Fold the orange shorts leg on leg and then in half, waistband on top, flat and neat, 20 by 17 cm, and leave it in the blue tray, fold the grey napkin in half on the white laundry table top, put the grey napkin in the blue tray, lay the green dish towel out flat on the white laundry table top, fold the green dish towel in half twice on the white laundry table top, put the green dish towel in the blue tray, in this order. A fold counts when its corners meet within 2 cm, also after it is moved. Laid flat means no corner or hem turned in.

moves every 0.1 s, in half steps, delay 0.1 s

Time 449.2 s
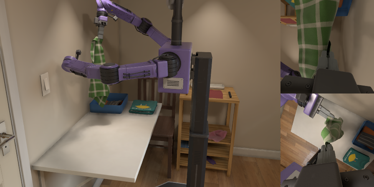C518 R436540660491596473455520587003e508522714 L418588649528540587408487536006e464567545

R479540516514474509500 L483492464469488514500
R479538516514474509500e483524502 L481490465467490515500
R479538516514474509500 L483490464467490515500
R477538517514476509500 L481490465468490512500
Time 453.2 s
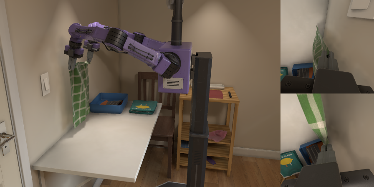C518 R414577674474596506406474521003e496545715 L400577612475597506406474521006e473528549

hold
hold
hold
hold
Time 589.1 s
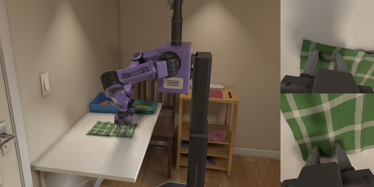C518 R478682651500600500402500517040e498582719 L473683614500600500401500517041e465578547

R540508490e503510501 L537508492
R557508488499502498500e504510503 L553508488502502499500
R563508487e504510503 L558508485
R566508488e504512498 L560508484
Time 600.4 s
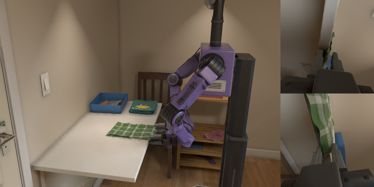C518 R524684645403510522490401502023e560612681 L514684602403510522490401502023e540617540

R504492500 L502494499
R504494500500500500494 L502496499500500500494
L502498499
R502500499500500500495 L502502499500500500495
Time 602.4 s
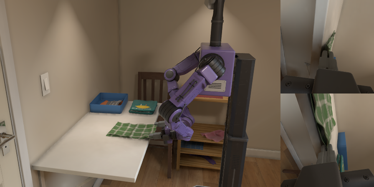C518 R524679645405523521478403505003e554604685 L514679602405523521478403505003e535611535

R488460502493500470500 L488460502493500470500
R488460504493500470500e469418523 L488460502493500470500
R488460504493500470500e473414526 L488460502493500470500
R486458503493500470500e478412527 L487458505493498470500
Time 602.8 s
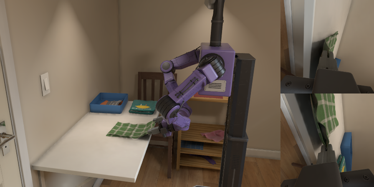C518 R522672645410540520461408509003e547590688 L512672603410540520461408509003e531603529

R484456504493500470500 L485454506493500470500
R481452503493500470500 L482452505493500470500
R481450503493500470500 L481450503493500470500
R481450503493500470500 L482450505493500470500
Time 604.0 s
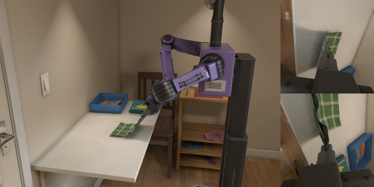C518 R513648647441580512422440518003e549548705 L503648604441580512422440518003e527579518

R480442504495500473500 L480442506495498473500
R478442505493500474500 L482442505495500473500
R480442504493500474500 L481442503495500473500
R483444502493500479500 L486444503494500476500
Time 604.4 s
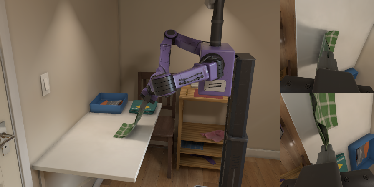C518 R510637648456589509413455520003e554541709 L500637605456589509413455519003e525573518

R488448502496498480500e517484516 L488448504496500480500
R490450503495498482500 L490452503495500482500
R490452503496500484500 L490452503496500484500
R490452503496500484500 L490452503496500484500
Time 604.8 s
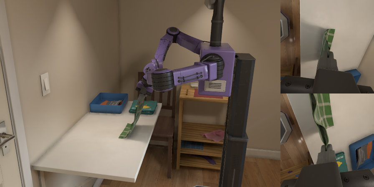C518 R507628648467594506408467521003e557537712 L497628606467594506408467520003e524568519

R489452501496500484500 L492452502496500484500
R490454503498500483500 L492454502496500484500e491484514
R492454502497500486500 L492454502496500484500
R496460502498500488500 L498460501498500488500
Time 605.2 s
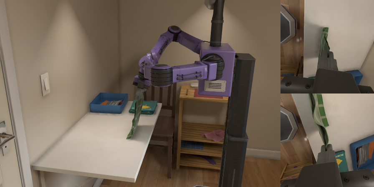C518 R505620649476597504405476521003e559535713 L496620606476597504405476521003e523564521

R504468500497500490500e505496504 L502466499498500492500
R508472498498500492500e505496504 L508472498499500494500
R512474496499500494500e505498504 L510474497499500494500
R511474499499500494500e507492501 L512476498499500494500
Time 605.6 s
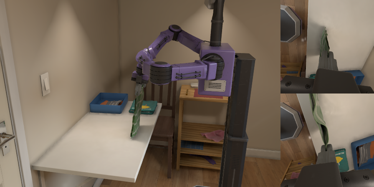C518 R505613649482598502404482522003e560533714 L496614606482598503404482521003e522561523

R512476498499500494500 L512476496499500494500
R516482496499500494500 L518482495497500495500
R524492494 L524490494497500495500
R530498493500500496500 L530498493497500495500
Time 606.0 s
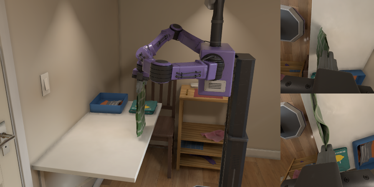C518 R507609648486599502403486522003e561532714 L498610606485599502403485522003e522559522

R533500494500500496500 L532500492
R533500494499500494500 L532500492500500496500
R534500491499500494500 L533500494499500494500
R532500492499500494500 L533500494
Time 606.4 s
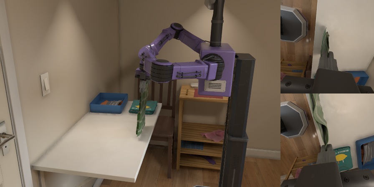C518 R512609647488599501403488522003e562530714 L503609605488599501403488522003e523559521

R532500492e504500507 L532500492499500494500
R527500495498500496500e504502507 L526500493
R520500496498500496500 L522500495
R516500496 L517500498499500498500
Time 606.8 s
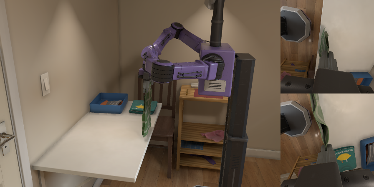C518 R518609646491600501403491522003e563530715 L508609603491600501403491522003e524559520

R514500497 L515500499
R514500497499500498500 L514500497498500496500
R514500497 L514500497
hold
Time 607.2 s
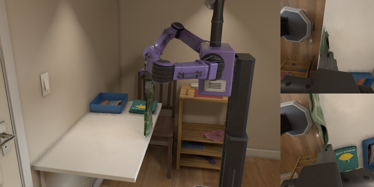C518 R520609645492600500403492522003e564529715 L511609603492600500403492522003e524559519

hold
hold
R500500500
hold
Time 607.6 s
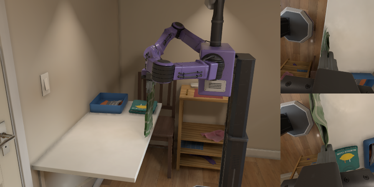C518 R522609645492600500403492522003e564529715 L512609603493600500403493522003e524559519

hold
hold
hold
hold
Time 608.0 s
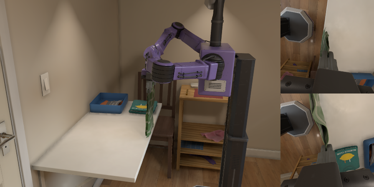C518 R522609645492600500403492522003e564529715 L512609603493600500403493522003e524559519

hold
hold
hold
hold
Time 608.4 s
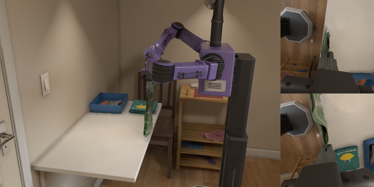C518 R522609645492600500403492522003e564529715 L512609603493600500403493522003e524559519

hold
hold
hold
R492508502501500497500 L494508501501500497500
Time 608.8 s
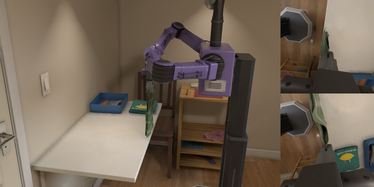C518 R522609645492600500403492522003e564529715 L512609603493600500403493522003e524559519

R486518503500500496500 L486518503500500496500
R478524505499500494500 L478524505499498494500
R476526506499500494500 L473526505499498494500
R474522507499500494500 L471522506499500494500
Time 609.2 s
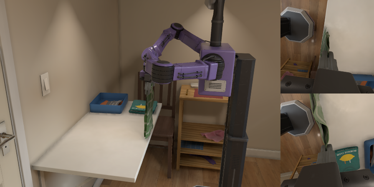C518 R520611645494600500403494522003e563530715 L510612603495600500403495522003e523560520

R474518507498500492500 L473518505499500494500
R473516505498500492500 L473514505499500494500
R471514506498500492500e485524497 L473514505499500494500
R471514506499500494500 L471516506499500494500
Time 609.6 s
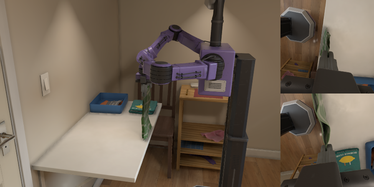C518 R515615647499600499402499522003e560534713 L505615604499600499402499521003e522561522

R472514508497500495500 L471516506498500492500
R471516506497500495500 L472516508498500492500
R471518506499500494500 L472516508
R471520506499500494500 L471518506500500496500
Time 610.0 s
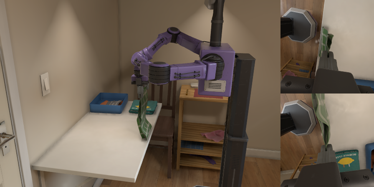C518 R510618648503600498402503522003e557537713 L500618605504600498402504521003e521562525

R471520506499500494500 L471520506500500496500
R471520504499500494500 L471520504499500494500
R471522504499500494500 L471522506
R469526505 L469524505498500496500
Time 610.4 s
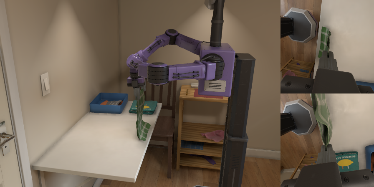C518 R505621649507600497403507522003e555541710 L495621606507600497403507521003e520563528

R470530507 L467530506
R467532506e483532489 L467532506e491522518
R467534506 L467534506
R467534506 L465534507
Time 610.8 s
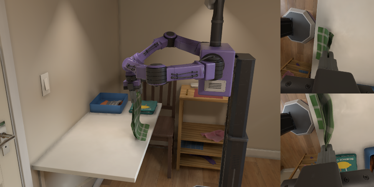C518 R499626650508600497403509522003e552545708 L490626607508600497403509521003e518565532

R465534507 L465534507
R465534507 L465534507
R465534507 L467534506
R467534506499500503500 L466532504501500502500
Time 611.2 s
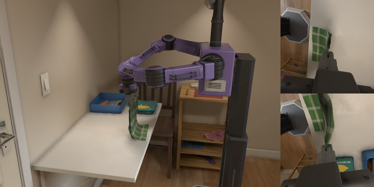C518 R493632651508600497403509522003e549550705 L484632608508600497403509521003e517568535

R467532506500500504500 L466532504
R469532505 L469532505502500504500
R469532505500500504500 L469534505500500504500
R469532505500500504500 L470532507501500506500
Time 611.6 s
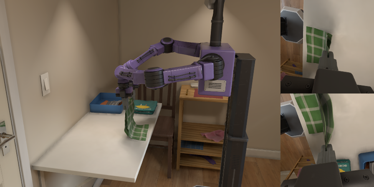C518 R487638652507600497403507522003e547554702 L478638609507600497403507521003e517571539

R469532505501500506500 L467532506
R467532506 L467532506503500505500
R469532505503500505500e493532483 L469532505501500506500
R472528503502500508500 L475528504502500508500
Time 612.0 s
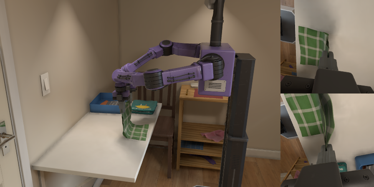C518 R482644653504600498402504522003e545558699 L472644610504600498402505521003e516573543

R480524501503500510500 L481524503503500510500
R485520501502500512500 L483520502504500512500
R488518502501500511500 L485518501504500512500
R492512502
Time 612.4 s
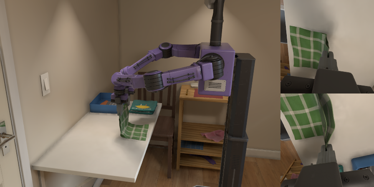C518 R479647653499600499402500522003e544562697 L469648611499600499402500521003e516576544

R494506501500500504500
R498502501
hold
hold
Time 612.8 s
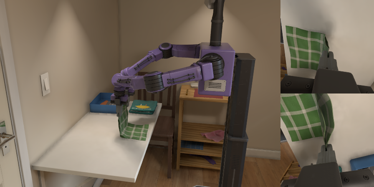C518 R477649653496600499402496522003e544563697 L468649611496600500402496521003e517577543

hold
L500500500
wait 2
R504504500503500505500 L506504499499500507500
R512510498505500518500 L514510497503500519500
R520514496508500528500 L522516495506500529500
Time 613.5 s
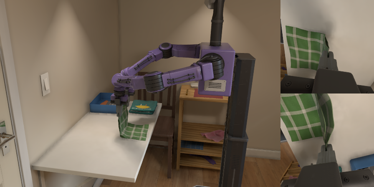C518 R477649653495600499402495522003e545562697 L468649611496600500402496521003e517577543

R524516494507498535500 L526516493509498534500
R526516493506498533500 L529518494508498532500e518518448
R528520492507498530500 L529520494507498530500e518522457
R529524494505498527500 L529524494506498529500
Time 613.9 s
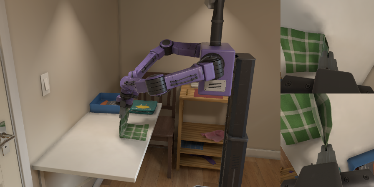C518 R480651653480598503404480521003e546557701 L471652610480598503404480521003e519579535

R529526494505498527500 L529526494505498527500
R529526494505498527500e501498502 L530526493505498527500
R529526494505498527500 L530524493505500527500
R529526494505498527500 L530524493505500527500
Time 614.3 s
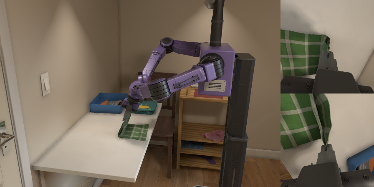C518 R486656652462592506409462519003e547554701 L477656609463593506409462518003e522582529

R529526494505498527500 L530526493505500527500
R530526493505500527500 L533528494505498527500
R530526493505500527500 L535528493505498527500
R530526493505498527500 L535528493504498525500
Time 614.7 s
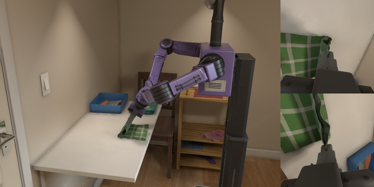C518 R491661651448585509416448516003e546557701 L482661608448585509416448517003e525585525

R530526493504498525500 L533526494504498525500
R530526493505498522500 L531526495506498524500
R528524492504498520500 L531526495505498522500
R528524492504498520500 L529524494504500520500
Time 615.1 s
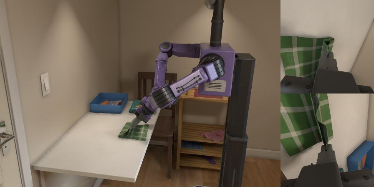C518 R496665649437577510425436514003e546563700 L488665606436577510425436514003e527589524

R526524493503498519500 L529524494503498519500e513528500
R527524495503500519500 L529524494502498517500
R527524495503500519500 L530524493502498517500
R527526495504500516500 L528524492504498516500
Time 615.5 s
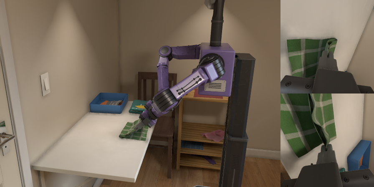C518 R500669648428569511432427512003e545569698 L493670606428569511432427512003e529594524

R525524496502498512500 L526522493503500514500
R522522495501498511500 L524522494501500511500
R522522495500498509500 L522522495500500509500
R518518495501500506500 L519518497501500506500
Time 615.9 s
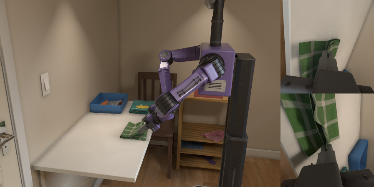C518 R504673648423563512438422511003e546576697 L497673604423563512438422510003e530598525

hold
R504502500501500502500
L502500499
hold
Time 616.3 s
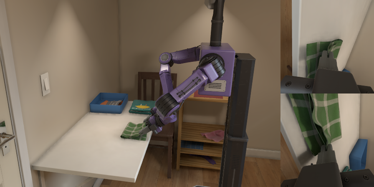C518 R507675647421560512441420510003e546579696 L499676604421560512441420510003e531599526

R500500500
hold
R502502499 L502502499
R508508498501500502500 L508508498499498503500
R514514497500498504500 L516514496500498504500
